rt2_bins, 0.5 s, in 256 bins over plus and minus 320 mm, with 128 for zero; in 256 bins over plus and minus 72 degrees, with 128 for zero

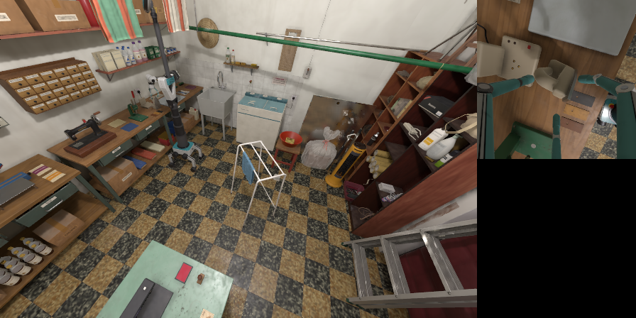R 508 -292 1023, 17 -8 -98, -91 36 -19, 95, tips 0 -54 199, 46 26 199, -48 27 199. Base. Camera -1255 1813 2116, 12 -71 -70, -97 -22 5

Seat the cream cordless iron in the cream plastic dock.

0 129 125 126 136 136 76 123 128 128 128 128 128 128 130 127 128 128 128 128
